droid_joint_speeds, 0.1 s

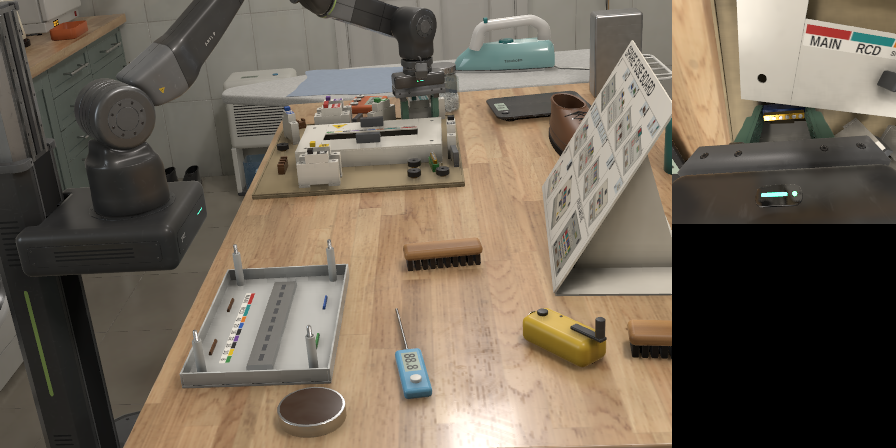R joints -41 63 50 0 66 119, 614 389 884, 0 0 -100, -98 -20 0, 53. Torso joints 481. Base. Camera 652 -1546 1460, -12 92 -38, 99 9 -10

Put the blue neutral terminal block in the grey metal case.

[-0.01, 0.02, -0.04, 0.00, 0.03, 0.00, 0.61, 0.000, 0.000, 0.000, 0.00]
